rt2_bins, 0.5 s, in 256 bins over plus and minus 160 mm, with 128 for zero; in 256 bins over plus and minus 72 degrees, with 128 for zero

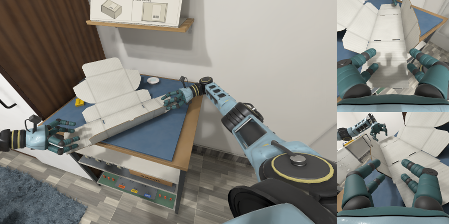R 574 -326 66, 21 95 -23, 88 -29 -37, 42, tips 18 -33 131, 19 26 130, -19 26 130, -19 -26 130. L 604 73 66, 1 -88 -48, -100 -1 -2, 65, tips 19 40 125, 19 -41 124, -19 -41 124, -19 41 125. Base. Head -33 43. Camera 123 -46 505, 61 -40 -69, -54 -84 0

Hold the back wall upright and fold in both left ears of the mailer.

0 127 129 129 128 128 128 136 128 127 128 128 137 128 128 137 129 128 119 129 128 128 128 128 128 128 106 128 128 128 128 128 128 128 128 128 128 128 128 128 128 128 128 128
